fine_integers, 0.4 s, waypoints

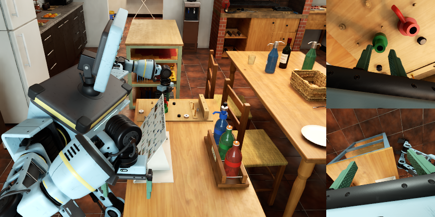R 421 -298 359, 0 -1 -100, -94 -34 0, 110. L 148 705 95, 1 -1 -100, 39 92 0, 37. Base. Camera 699 -749 941, -31 80 -50, 93 37 2
42053,-29823,35888,25689,-17960,85,11000,14773,70476,9549,6254,30676,-58,3660,0,0,0

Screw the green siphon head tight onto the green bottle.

42053,-29807,35925,25689,-17963,88,11000,14840,70380,6232,6255,30675,-49,3660,-3,8,-1
